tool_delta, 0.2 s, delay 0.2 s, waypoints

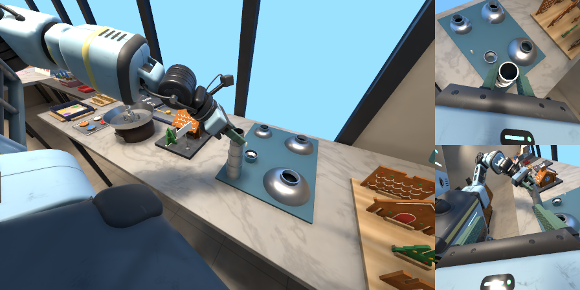R 293 126 93, -90 18 40, 44 28 85, 110. L 60 253 344, 69 71 13, 19 0 -98, 36. Base. Camera 438, 0 64 77, 100 0 0

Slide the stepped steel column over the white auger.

R500500500 L514498472501500499464 B500500500
